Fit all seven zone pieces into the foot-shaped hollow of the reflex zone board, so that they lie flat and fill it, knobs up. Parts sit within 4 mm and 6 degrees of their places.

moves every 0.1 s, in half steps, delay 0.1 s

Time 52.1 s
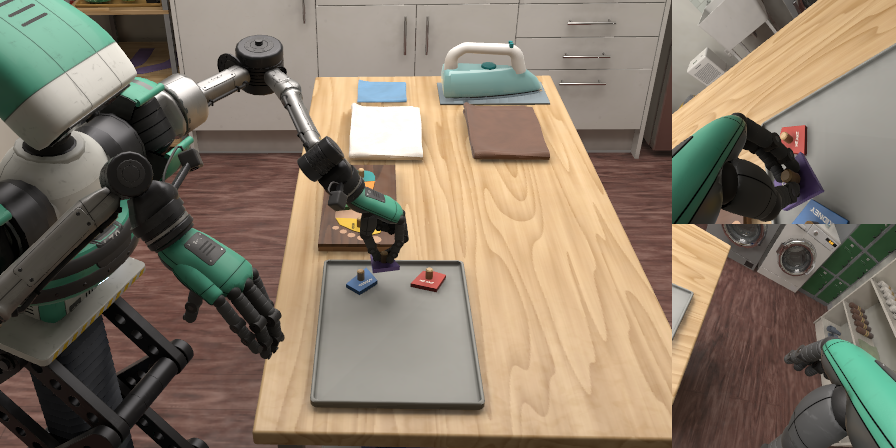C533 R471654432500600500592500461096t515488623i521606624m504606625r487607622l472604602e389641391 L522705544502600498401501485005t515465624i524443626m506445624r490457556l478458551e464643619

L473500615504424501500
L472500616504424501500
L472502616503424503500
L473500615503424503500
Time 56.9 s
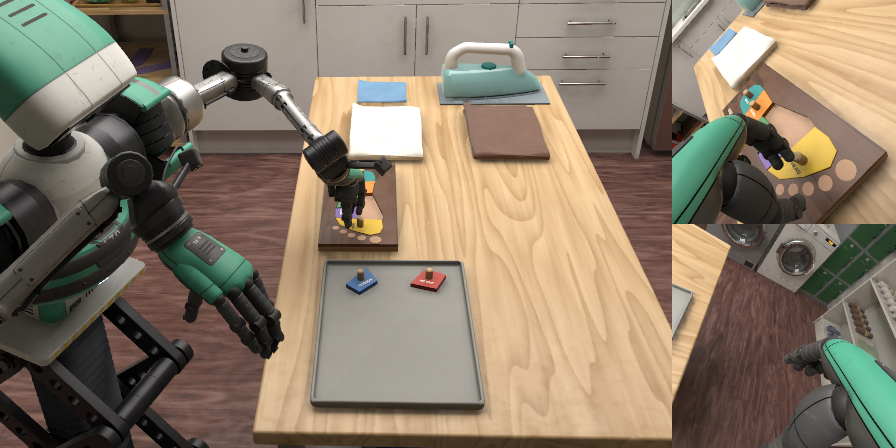C533 R471654432500600500592500461096t515488623i521606624m504606625r487607622l472604602e389641391 L509708577500600501469501405034t515478625i524429625m506429626r490460566l478460559e458648624

L512504375499524501500e580472413
L511508392499522501500e562480421
L508512422497516500500
L504514450499510499500
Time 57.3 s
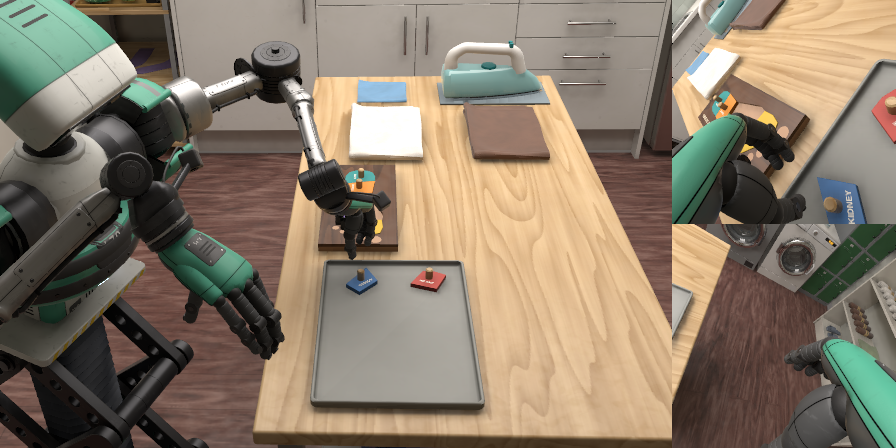C533 R471654432500600500592500461096t515488623i521606624m504606625r487607622l472604602e389641391 L512709552500600501454501411034t515478625i524429625m506429626r490460566l479461559e475642607

L503512479
hold
hold
hold
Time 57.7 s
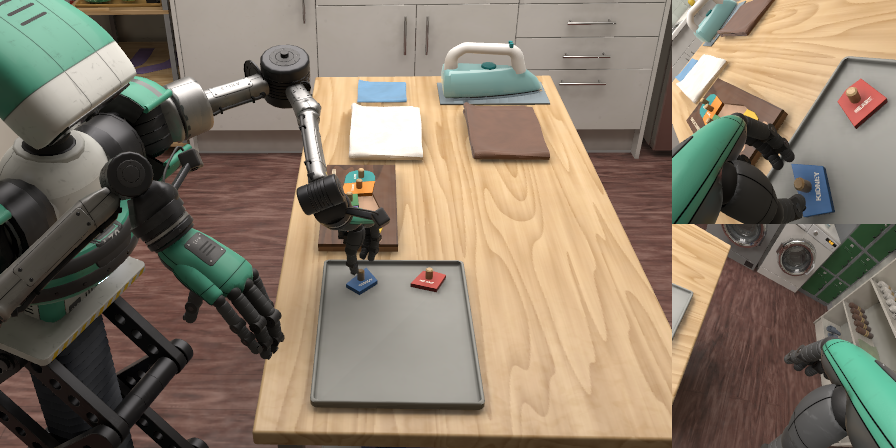C533 R471654432500600500592500461096t515488623i521606624m504606625r487607622l472604602e389641391 L513711545500600501450501414034t515478625i524429625m506429626r490460566l479461559e478642602

L497508500t500497500i500502501m500503500
L497518497t500494500i500504501m500506500
L497526497i500505500
L499526499t499495500i500507500m500506500
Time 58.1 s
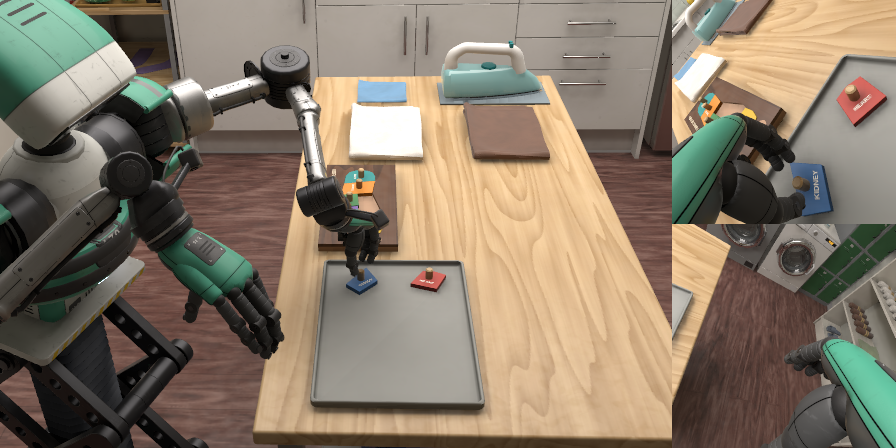C533 R471654432500600500592500461096t515488623i521606624m504606625r487607622l472604602e389641391 L512713545500600500450500414029t516475625i524431626m506432626r490460566l479461559e479643601

L499522499t499495500i500507500m500506500
L500512500t500495500i500506500m500506500
L500504500t500495500i500507500m500506500
Lt500495500
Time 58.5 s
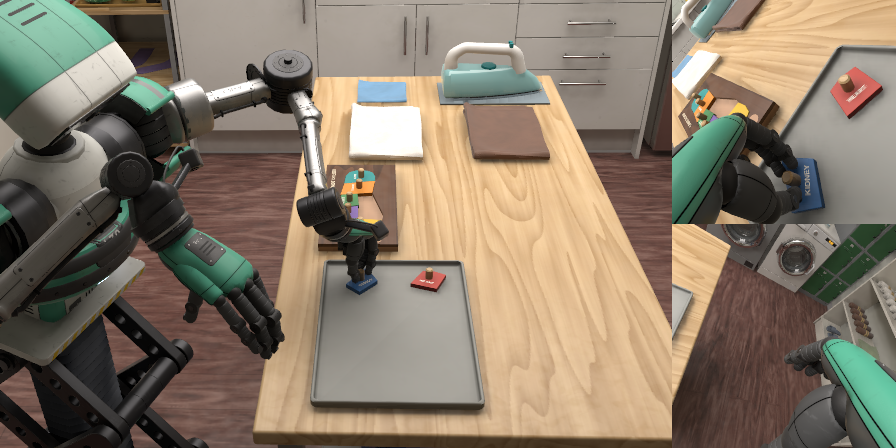C533 R471654432500600500592500461096t515488623i521606624m504606625r487607622l472604602e389641391 L512717544500600501450501414015t515469625i524439626m506440626r490460566l479461559e479644600

Lt500495500
L500500500t500497499i499503499m500502499
Lt501495498i499505498m500503498r500500497l500500498
Li499504498
